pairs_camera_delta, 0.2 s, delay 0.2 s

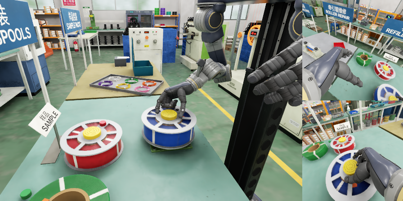R 66 44 649, -26 91 -31, -93 -16 32, 49, tips 15 3 124, 15 90 125, 6 43 72, -10 40 62, -22 39 56. L 177 -45 274, -60 45 66, 59 -30 75, 96, tips 15 12 123, 21 -106 124, 4 -106 125, -13 -107 122, -28 -104 102. Base. Camera 428, 0 -90 -43

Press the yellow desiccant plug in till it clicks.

R: position x=+16 y=-18 z=-16 rotation rx=-0.6 ry=+1.4 rz=-3.0 grip=+1 thumb thumb_x=+0 thumb_y=+0 thumb_z=+0 index index_x=+0 index_y=+0 index_z=+0 middle middle_x=+0 middle_y=+0 middle_z=+2 ring ring_x=+0 ring_y=+0 ring_z=+3 little little_x=+1 little_y=-1 little_z=+4 | L: rotation rx=-0.1 ry=+0.0 rz=+0.0 | base forward=+0 left=+0 turn_left=+0.0
